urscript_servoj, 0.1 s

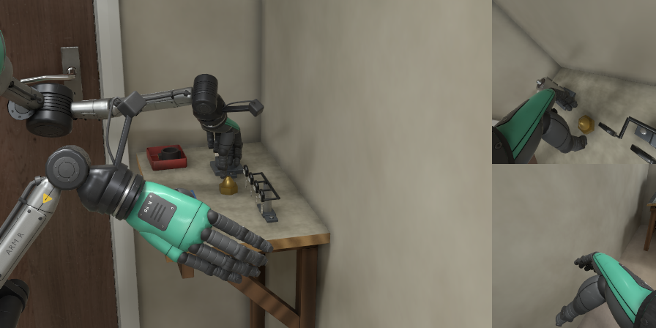R joints 7 23 4 141 11 -82 89, 493 -243 248, 65 50 -57, 58 -81 -5, 96, tips 15 -12 123, 21 106 124, 4 106 125, -13 107 122, -28 104 102. L joints 34 44 -23 90 12 -96 80, 536 439 63, 0 0 -100, -36 -93 0, 59, tips 15 -10 124, 24 -84 126, 7 -84 125, -10 -41 66, -22 -39 60. Torso joints 270. Base. Camera 432 -1109 692, 9 92 -37, 100 -9 0
servoj([0.1292, 0.4040, 0.0705, 2.4575, 0.1839, -1.4337, 1.5527]) # right
rq_move(0) # right
set_thumb([0.015, -0.012, 0.123]) # right
set_index([0.021, 0.106, 0.124]) # right
set_middle([0.004, 0.106, 0.125]) # right
set_ring([-0.013, 0.107, 0.122]) # right
set_little([-0.028, 0.104, 0.102]) # right
servoj([0.5943, 0.7679, -0.3996, 1.5649, 0.2164, -1.6809, 1.3888]) # left
rq_move(97) # left
set_thumb([0.015, -0.010, 0.124]) # left
set_index([0.024, -0.084, 0.126]) # left
set_middle([0.007, -0.084, 0.125]) # left
set_ring([-0.010, -0.041, 0.066]) # left
set_little([-0.022, -0.039, 0.060]) # left
set_torso([0.270])
set_base([0.000, 0.000, 0.0000])

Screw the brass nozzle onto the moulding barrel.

servoj([0.5918, 0.7695, -0.4006, 1.5663, 0.2155, -1.6746, 1.3834]) # left
rq_move(98) # left
set_middle([0.007, -0.083, 0.125]) # left
set_ring([-0.010, -0.040, 0.065]) # left
set_little([-0.021, -0.039, 0.059]) # left
set_base([0.000, 0.000, 0.0001])
